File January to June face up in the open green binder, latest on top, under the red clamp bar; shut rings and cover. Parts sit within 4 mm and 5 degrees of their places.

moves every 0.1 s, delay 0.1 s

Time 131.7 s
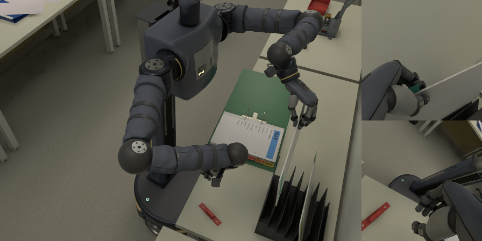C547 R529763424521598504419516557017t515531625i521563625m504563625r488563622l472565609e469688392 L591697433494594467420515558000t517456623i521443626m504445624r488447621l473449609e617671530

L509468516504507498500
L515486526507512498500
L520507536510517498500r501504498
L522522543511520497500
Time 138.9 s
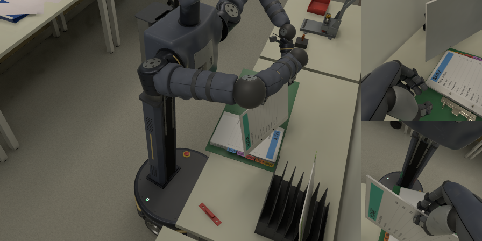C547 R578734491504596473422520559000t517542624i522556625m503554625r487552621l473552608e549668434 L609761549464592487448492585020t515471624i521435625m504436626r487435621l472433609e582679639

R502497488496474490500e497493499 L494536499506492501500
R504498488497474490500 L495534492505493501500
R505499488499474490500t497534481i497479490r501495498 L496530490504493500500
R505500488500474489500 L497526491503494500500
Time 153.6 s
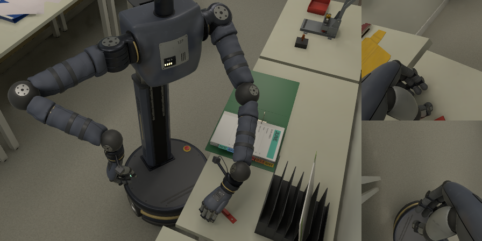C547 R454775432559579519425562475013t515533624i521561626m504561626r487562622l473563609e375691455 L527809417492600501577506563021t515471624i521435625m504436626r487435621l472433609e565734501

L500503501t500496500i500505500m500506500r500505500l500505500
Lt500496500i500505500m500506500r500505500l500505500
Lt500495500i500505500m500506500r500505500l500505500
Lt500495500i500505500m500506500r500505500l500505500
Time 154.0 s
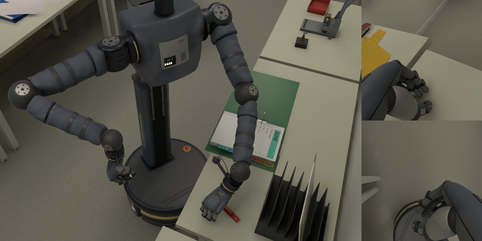C547 R454775433559579519425562475013t515533624i521561626m504561626r487562622l473563609e375691455 L527809417492600501577505563012t515469625i521441625m504443626r487441622l472439609e565734501

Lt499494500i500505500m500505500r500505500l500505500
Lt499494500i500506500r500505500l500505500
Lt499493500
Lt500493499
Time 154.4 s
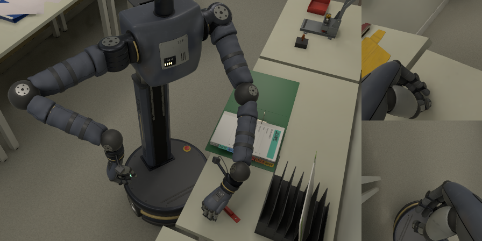C547 R454775433559579519425562475013t515533624i521561626m504561626r487562622l473563609e375691455 L527809417493600501577505563003t516465625i521446626m504449626r487446622l472444609e565734501

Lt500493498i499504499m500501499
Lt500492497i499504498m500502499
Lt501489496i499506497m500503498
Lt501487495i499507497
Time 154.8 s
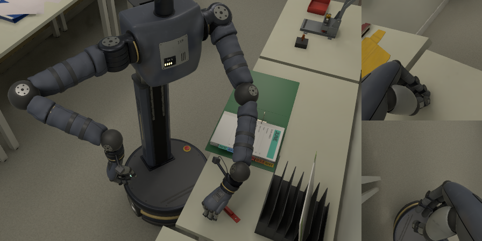C547 R454775433559579519425562475013t515533624i521561626m504561626r487562622l473563609e375691455 L527809417492600501577505563000t515460625i521450626m504450625r487449622l472447609e565734501

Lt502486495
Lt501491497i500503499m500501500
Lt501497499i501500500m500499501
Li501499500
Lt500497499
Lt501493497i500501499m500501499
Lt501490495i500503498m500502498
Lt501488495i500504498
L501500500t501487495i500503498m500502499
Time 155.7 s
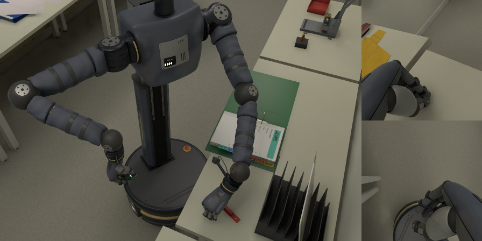C547 R454775433559579519425562475013t515533624i521561626m504561626r487562622l473563609e375691455 L527809417492600501577506563000t514460624i522451625m504451624r487449622l472447609e565734501

L501489500t501496497i501496500m500496500r500495500l500495501
L500478500t500509500i501486501m500488501r500489500l499489501e518488501
L500472501t500517501i501481502m499484502r500484501l500487500
L500474501t500517502i500482500m500486501r500489500l500492500
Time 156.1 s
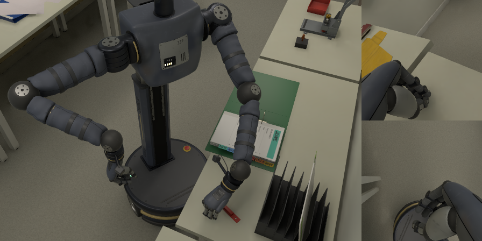C547 R454775432559579520425562475013t515533624i521561626m504561626r487562622l473563609e375691455 L527805416492600501577505563000t514460622i523448626m504447624r487444622l472442610e568732502

L500485501t500510501i499489499m500491500r500493500l501493499
Ll501495500
hold
Li499500500
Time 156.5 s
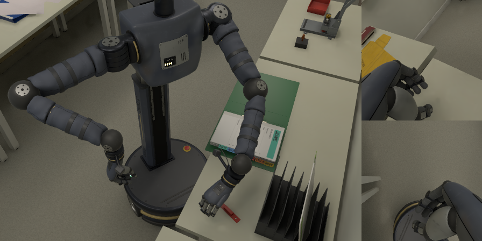C547 R454775432559579519425562475013t515533624i521561626m504561626r487562622l473563609e375691455 L527798417492600501577505563029t514475624i522431625m504433625r487432622l473431609e573728502

R500499500 L500499500t501499500
R500494500e500494500 L500494500e500493499
R500486500e500485500 L500485500i500501500e500485499
R500479501e500480500 L501478500e500479500
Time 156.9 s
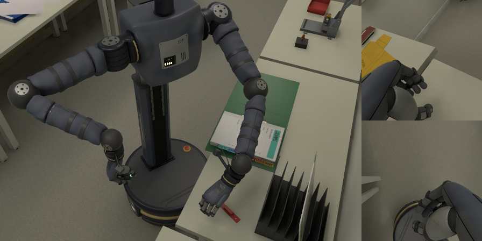C547 R454773432559579519426562475013t515533624i521561626m504561626r487562622l473563609e375690455 L527796417492600501577505563028t515475624i521431625m504432625r487432622l473430610e573727502

R500475501e499478501 L500475501e501477500
R500475501e499478501 L500475501e501477500
R500478500e500477500 L500478500e500478500
R500485500e502480498 L500485500e497482500
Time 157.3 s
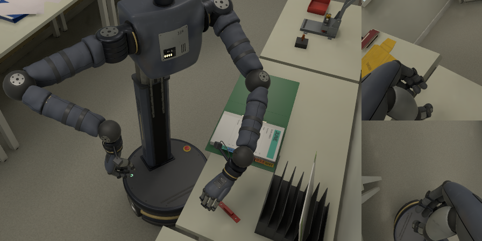C547 R454763433559579519425562475013t515533624i521561626m504561626r487562622l473563609e375681456 L527785417492600501577506563028t515475624i521432625m504432625r487432622l473430610e573718502

Re501490498
hold
hold
hold
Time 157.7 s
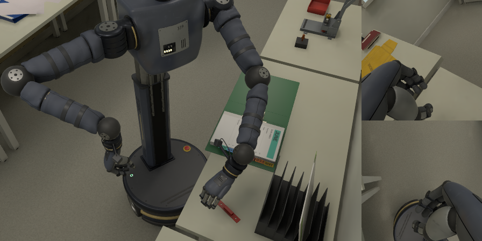C547 R454760432558579520425562475013t515533624i521561626m504561626r487562622l473563609e375676455 L527783417492600501577506563028t515475624i521432625m504432625r487432622l473430610e572713502

hold
B500500499
B500500492
B500500479
B500500464
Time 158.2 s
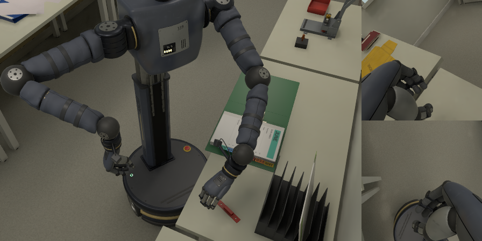C547 R452760433559579519425562476013t515533624i521561626m504561626r487562622l473563609e375676456 L525783416492600501578506562028t515475624i521432625m504432625r487432622l473430610e572713501

R498500501 L498500500 B500500451
R497500501 L497500500 B500500441
B500500433
L499499500 B500500428
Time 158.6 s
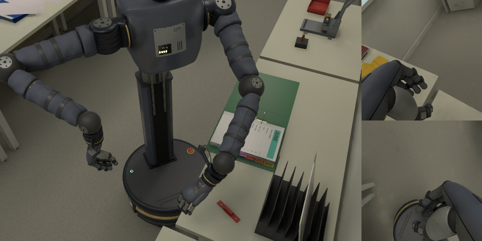C547 R434760438561579510422562487013t515533624i521561626m504561626r487562622l473563609e363676471 L504783411492600502587506549028t515475624i521432625m504432625r487432622l473430610e565713489

B500500425
B500500425
B500500428
B500500434
